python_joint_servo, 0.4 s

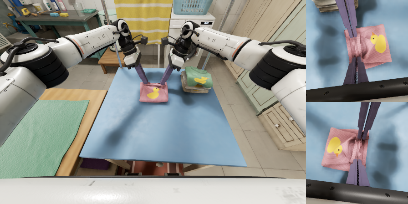R joints 89 15 -90 49 -70 82 -55, 592 -54 840, -9 36 -93, 99 -2 -10, 2. L joints 90 9 -92 39 -67 85 -64, 598 44 841, -12 -35 -93, -99 7 10, 4. Torso joints 266. Base. Head 0 52. Camera 145 0 1228, 61 0 -79, 0 -100 0
right.servo_j([1.554, 0.253, -1.577, 0.849, -1.214, 1.423, -0.968])
right.gripper.move(0.002)
left.servo_j([1.565, 0.153, -1.603, 0.677, -1.171, 1.476, -1.118])
left.gripper.move(0.004)
torso.move(0.266)
base.move(0.000, 0.000, 0.000)
head.move(0.001, 0.909)

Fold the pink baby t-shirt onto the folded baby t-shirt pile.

right.servo_j([1.548, 0.251, -1.579, 0.843, -1.218, 1.415, -0.972])
right.gripper.move(0.000)
left.servo_j([1.560, 0.150, -1.606, 0.673, -1.176, 1.469, -1.121])
left.gripper.move(0.006)
